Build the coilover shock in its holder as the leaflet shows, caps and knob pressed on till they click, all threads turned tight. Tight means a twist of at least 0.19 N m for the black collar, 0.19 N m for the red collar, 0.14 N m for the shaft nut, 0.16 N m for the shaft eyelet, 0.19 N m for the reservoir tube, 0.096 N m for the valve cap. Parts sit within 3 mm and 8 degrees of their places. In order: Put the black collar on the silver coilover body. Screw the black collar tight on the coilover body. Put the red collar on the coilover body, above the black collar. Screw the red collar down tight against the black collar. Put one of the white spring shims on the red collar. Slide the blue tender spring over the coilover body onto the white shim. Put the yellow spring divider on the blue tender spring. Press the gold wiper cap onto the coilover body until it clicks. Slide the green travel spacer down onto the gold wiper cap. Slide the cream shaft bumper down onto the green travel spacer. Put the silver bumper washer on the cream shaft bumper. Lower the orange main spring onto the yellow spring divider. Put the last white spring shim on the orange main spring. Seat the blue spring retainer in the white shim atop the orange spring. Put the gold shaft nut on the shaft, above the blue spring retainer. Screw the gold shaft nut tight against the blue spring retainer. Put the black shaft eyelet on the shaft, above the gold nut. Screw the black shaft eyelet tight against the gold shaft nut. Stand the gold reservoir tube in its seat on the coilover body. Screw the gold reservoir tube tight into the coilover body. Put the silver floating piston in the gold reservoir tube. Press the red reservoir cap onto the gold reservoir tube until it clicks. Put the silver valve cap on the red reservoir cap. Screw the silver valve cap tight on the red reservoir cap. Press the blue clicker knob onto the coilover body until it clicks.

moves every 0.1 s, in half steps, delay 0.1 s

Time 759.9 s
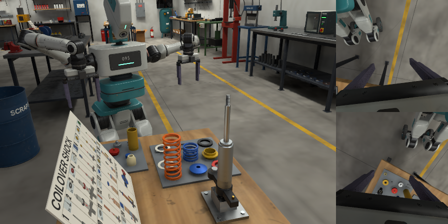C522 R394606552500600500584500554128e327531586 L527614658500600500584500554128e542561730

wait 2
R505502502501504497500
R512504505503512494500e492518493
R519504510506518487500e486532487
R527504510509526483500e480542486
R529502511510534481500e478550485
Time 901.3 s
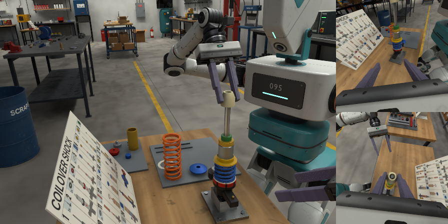C522 R538570428512581442402500479038e501558522 L566604382445557561575500567088e669586369

R501588502
R501574502
R498558501
R500540500
R500526500
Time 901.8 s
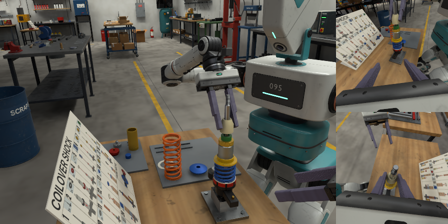C522 R538588428512581442402500479038e499569525 L566604382445557561575500567088e669586369

hold
hold
R501502502
R501502502500500500514
hold
hold
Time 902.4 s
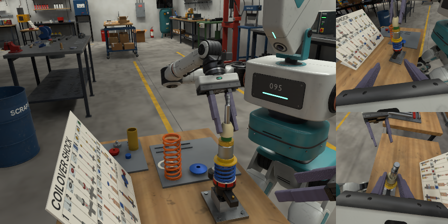C522 R538589428512581442402500479038e499570526 L566604382445557561575500567088e669586369

hold
R500502500
hold
hold
hold
R495492524
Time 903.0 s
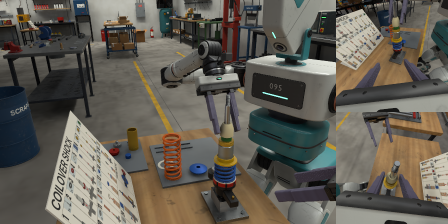C522 R538589429512581442402500479052e499570526 L566604382445557561575500567088e669586369

R486486549
R470488561
R454498561
R430510556500502500500
R410522551497504499497
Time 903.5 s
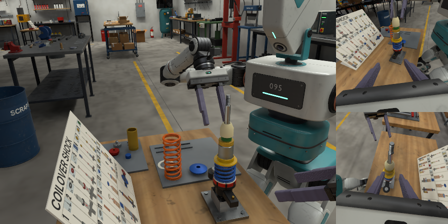C522 R528588443512580442402500480052e498573543 L566604382445557561575500567088e669586369

R395530550497506499500e510528586
R387532553500508500500e514522582
R387534557503510501500e517514571
R388538559503514501500
R390542562505520502500
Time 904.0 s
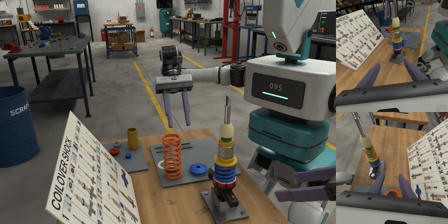C522 R495599460506580441400501490049e502579564 L566604382445557561574500567088e670585369

R391542564510526501500
R395544566512530500500
R398546567512532500500
R397546565512534500500
R397546561509536500500
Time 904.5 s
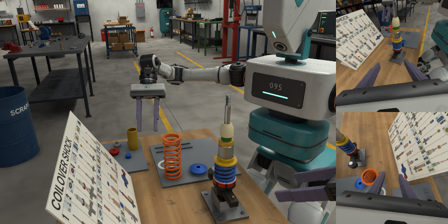C522 R469610477492585448401501516049e505580573 L566604382445557561575500567088e670586369

R396546552504540500500
R396546543501544502500
R397546533496550505500
R398546523491554508500
R399544512486558512500
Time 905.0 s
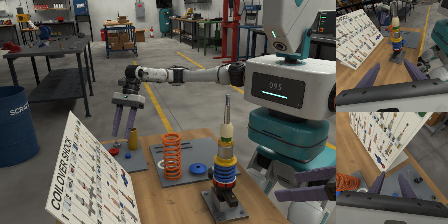C522 R440623488470584455417500556049e506583574 L566604382445557561574500567088e670586369

R400544502484562516500
R401546496485562518500
R406546496486560520500
R424554492489546518500
R445560488494528513500
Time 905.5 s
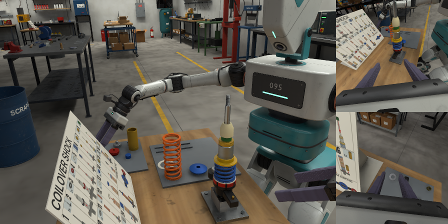C522 R413638488437572472459500591049e504591566 L566604382445557561574500567088e670585369

R464556488497514506500e492518465
R480544489e496512477
R491522492
hold
hold
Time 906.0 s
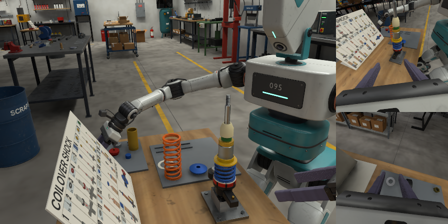C522 R409646487435571473462500593049e503595560 L566604382445557561575500567088e669586369

R502500499
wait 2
R502520499
R502538499
R500542500
R500534500
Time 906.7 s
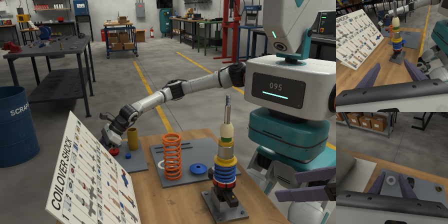C522 R409652487435571473462500593049e504597560 L566604382445557561575500567088e669586369

R502520499
R500506500
hold
R500500500500500500480
hold
hold
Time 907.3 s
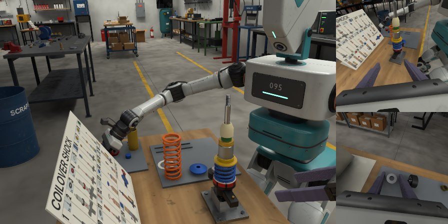C522 R409655486434571473462500593041e504598559 L566604382445557561575500567088e669586369

hold
hold
hold
R500476500500500500490
R504448500500498500500
R518424499502496499500
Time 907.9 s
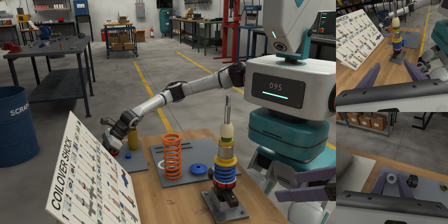C522 R409651487434571473462500593039e504596560 L566604382445557561575500567088e669586369

R533410497501492497500
R551400496501488497500
R567398496501486497500
R575396494502484496500
R576398492502482496500
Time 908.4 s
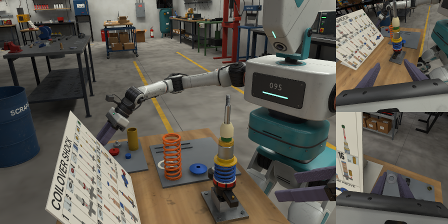C522 R425623486439572467452500588039e505587570 L566604382445557561575500567088e669586369

R579404485501482497500
R582412479501480497500
R586420469502478496500e498468504
R588426461501478497500
R592432452501476497500
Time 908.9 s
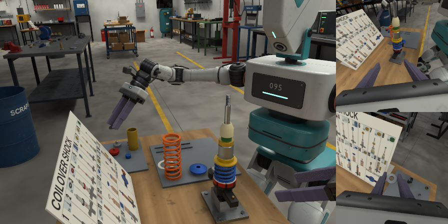C522 R447599479447573457437500577039e505579573 L566604382445557561575500567088e669587369

R597440445501474497500
R601446438500474500500
R601448436500474500500
R601450436499474498500
R601450436499472498500
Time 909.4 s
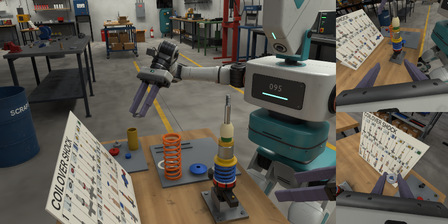C522 R475584463459574446420500560039e501574563 L566604382445557561575500567088e669586369

R601448438500468500500
R599446439500466500500
R598442442497460499500
R596438443497452499500
R594432447496444500500
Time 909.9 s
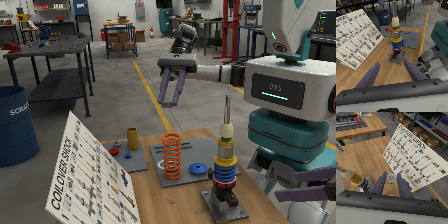C522 R502568446481573435404500528039e498566546 L566604382445557561575500567088e669586369

R595430448496440500500
R596440450496444500500
R597454452496452500500
R593476457496470500500
R582494463497486499500
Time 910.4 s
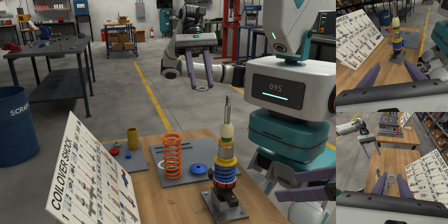C522 R526554434511571431401500483039e500560528 L566604382445557561575500567088e669586369

R564504471499494498500
R544506480
R522504490
hold
hold
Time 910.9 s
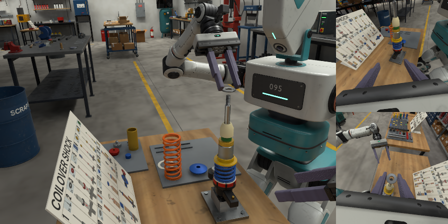C522 R539555428515571431402500479039e501558523 L566604382445557561575500567088e669586369

hold
hold
R499516498
R499532498
R497538499
R498542501
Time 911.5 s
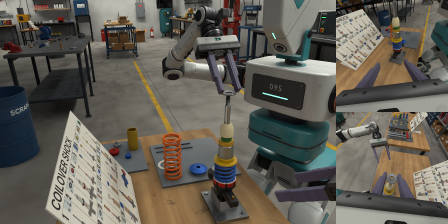C522 R538561428515571431402500479039e500562524 L566604382445557561575500567088e669586369

R500556500
R500568500
R500566500
R501556502
R500540500
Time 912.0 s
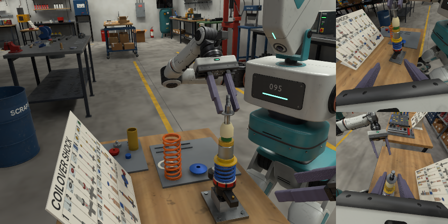C522 R538576428515571431402500479039e498572528 L566604382445557561575500567088e669586369

R500526500
R500512500
R500504500
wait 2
R500502500501500502514
hold
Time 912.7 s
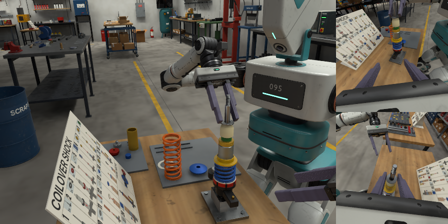C522 R538580428515570431402500479039e498574529 L566604382445557561575500567088e669586369

hold
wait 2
R500500500
hold
hold
R495492524
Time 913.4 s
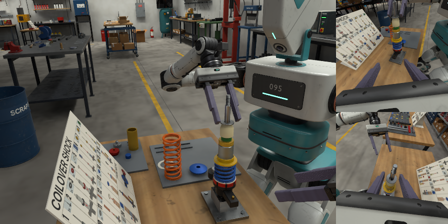C522 R538581428514571431402500479053e498574529 L566604382445557561575500567088e669586369

R487484551499498498511
R477478568491488496500
R468476573481478495533
R456484573473466490500
R445494570469460486534
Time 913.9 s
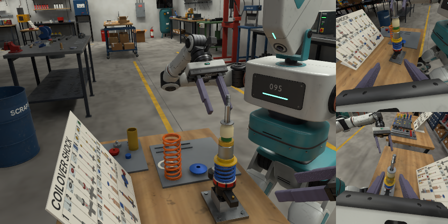C522 R531575446528561426407500464069e499583551 L566604382445557561575500567088e669586369

R433516568472468488500
R424540569479478491500
R418560567486486492500
R414572567492494493500e537524562
R417580568496496498500e531512551
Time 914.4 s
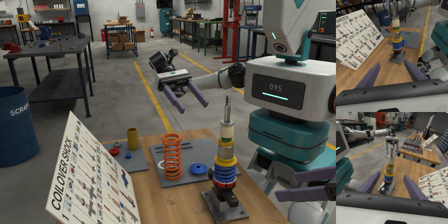C522 R513585462547544424415500448087e509597572 L566604382445557561574500567088e669586369

R423584567504496502500
R431592565513498506500
R439598562520500511500
R448600559526502517500
R458600551529502518500
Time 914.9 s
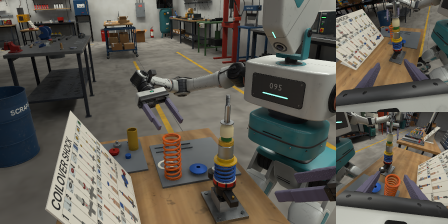C522 R493612482544556430416500446087e513597580 L566604382445557561575500567088e669586369

R476594530523500512500
R492586509514500508500
R502570495507502505500
R506548490
R504526491501500502500
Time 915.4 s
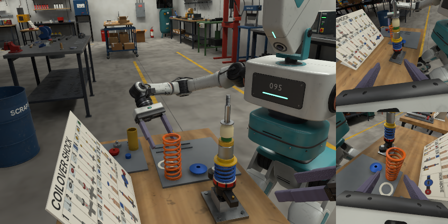C522 R490632485540567437415500447087e514600581 L566604382445557561575500567088e669586369

hold
hold
hold
hold
R511512482
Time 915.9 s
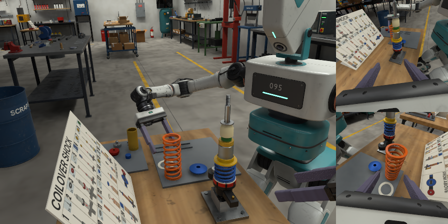C522 R490634484539567437415500447087e514600580 L566604382445557561575500567088e669586369

R521526465
R529534454
R530538451
R524536461
R514530476
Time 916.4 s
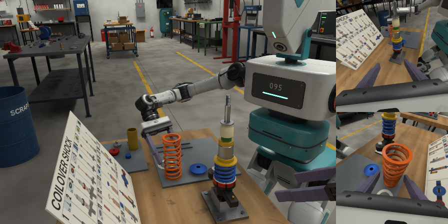C522 R497642473540567437415500447087e514606576 L566604382445557561575500567088e669586369

R506516487
R502506496
hold
R498500501500500500474
hold
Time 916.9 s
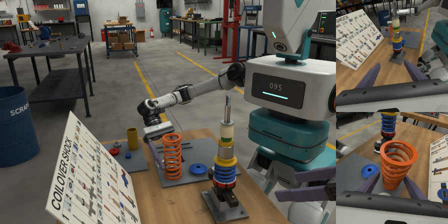C522 R498645472540567437415500447087e514607575 L566604382445557561575500567088e669586369

hold
hold
hold
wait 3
R502474499
R503444498
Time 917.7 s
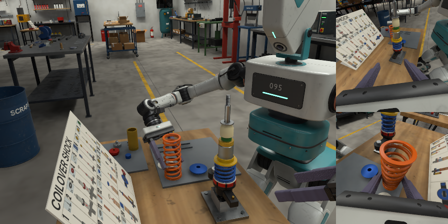C522 R498644472540567438415500447069e514607575 L566604382445557561575500567088e669586369

R513410490498502501500
R523392484497504499500
R536380475499504498500
R544378468499506498500
R549380461497508499500
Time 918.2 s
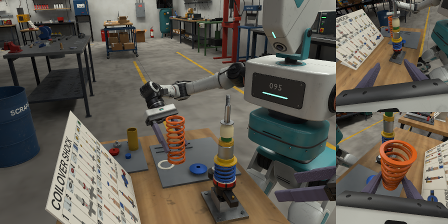C522 R504618467538568437414501449069e509599572 L566604382445557561575500567088e669586369

R549382456497510499500
R549386449497514499500
R549388445496516498500
R550390442495518498500
R547390441496518500500
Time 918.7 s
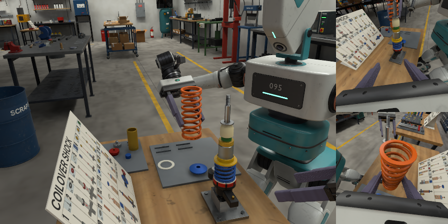C522 R517588454529567432408500461069e501589555 L566604382445557561575500567088e669586369

R542386449497516499500
R534382458497516499500
R518378471497514499500
R511380482498510501500
R512400481498508501500
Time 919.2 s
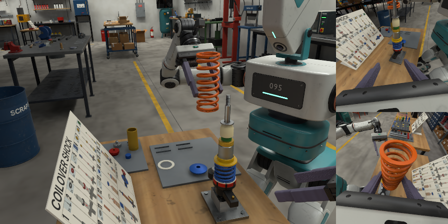C522 R526554442518567428403500476069e498566535 L566604382445557561575500567088e669586369

R522426474498506501500
R535456460500504500500
R546480451
R543496455497502499500
R534502467
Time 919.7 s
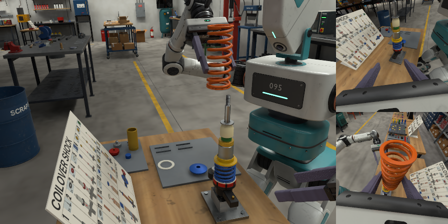C522 R535543432516568428402500479069e502554523 L566604382445557561575500567088e669586369

R518500483
hold
hold
hold
hold
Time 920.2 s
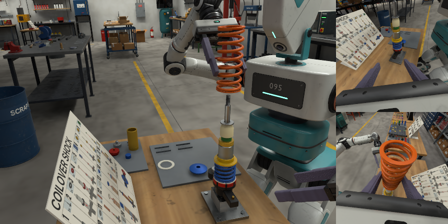C522 R538544428516567428402500479069e503554521 L566604382445557561575500567088e669586369

R501514502
R501530502
R500534500
R500534500
R501548502
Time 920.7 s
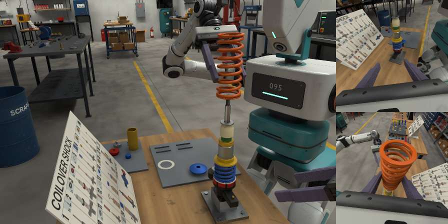C522 R538551428515567427402500479069e501559523 L566604382445557561575500567088e669586369

R501564502
R499580503
R501590502
R501594502
R501592502
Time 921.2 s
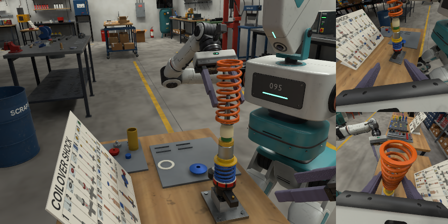C522 R538575428515567427402500480069e498575529 L566604382445557561575500567088e669586369

R501590502
R499582503
R499564503
R501544502
R500528500
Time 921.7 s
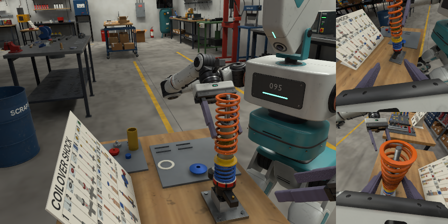C522 R538596428515567427402500479069e499588536 L566604382445557561575500567088e669586369

R501520502
hold
hold
hold
hold
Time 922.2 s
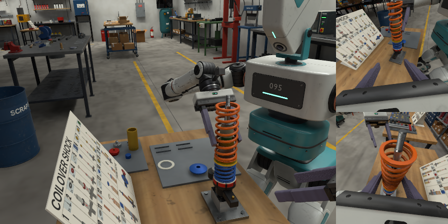C522 R538599428515567428402500479069e499589537 L566604382445557561575500567088e669586369

hold
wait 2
R501504502
R503512501
R501510502
hold
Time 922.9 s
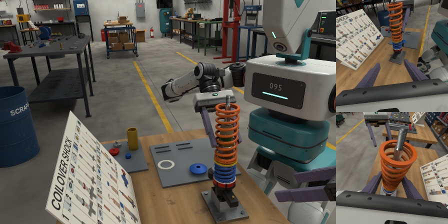C522 R539601428515567427402500479069e499590537 L566604382445557561575500567088e669586369

hold
R500502500500500500514
hold
hold
hold
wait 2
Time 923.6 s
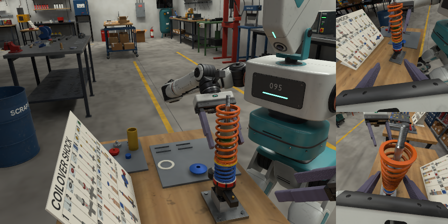C522 R539601428515567427402500479083e499591537 L566604382445557561575500567088e669586369

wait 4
R500502500
hold
hold
hold
R495494524
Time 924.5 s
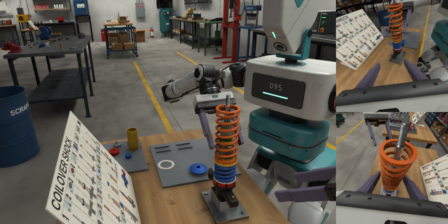C522 R539601429516567427402500479083e499591537 L566604382445557561575500567088e669586369

R488488548
R479486569500494500500
R468488578502486499503
R449498573503470501500
R432510562503454501506
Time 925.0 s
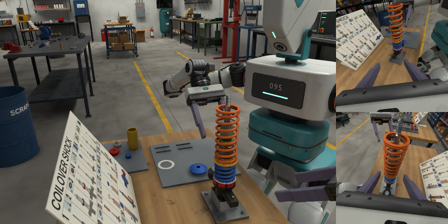C522 R529599448527568431407500464083e501590557 L566604382445557561575500567088e669586369

R420520562500450500500
R416528566497454499500
R416540571496472498500
R418552574495488496500
R423564578495498496500
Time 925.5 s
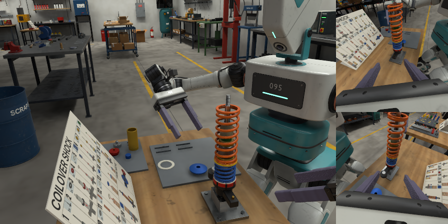C522 R506610467547564439421500439089e506594568 L566604382445557561574500567088e670586369

R428570580495502496500
R436574582495500496500
R443576583496494498500
R453572575496490498500
R467570563499488498500
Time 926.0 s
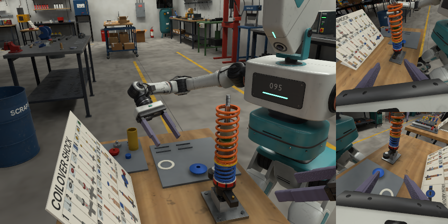C522 R492628487551559438423500437089e512597579 L566604382445557561574500567088e669586369

R483572539499490498500
R497572515500494500500
R506560499
R508546491
R505526493
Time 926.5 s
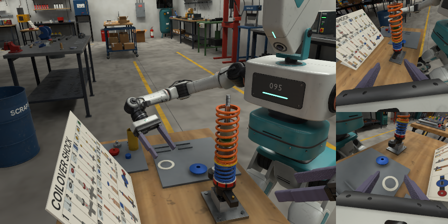C522 R491645491554559440426500433089e513602577 L566604382445557561575500567088e669586369

hold
hold
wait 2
R502518499
R502538499
R502542499
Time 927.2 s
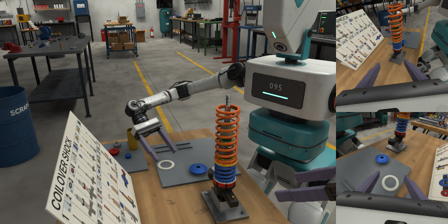C522 R491648491554559440426500433089e514604577 L566604382445557561575500567088e669586369

R500536500
R500520500
R500506500
hold
R500500500500500500472
hold
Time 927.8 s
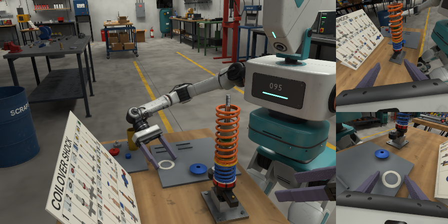C522 R491654491554559440426500433089e514606576 L566604382445557561575500567088e669586369

hold
hold
hold
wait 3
R500474500
R503446498
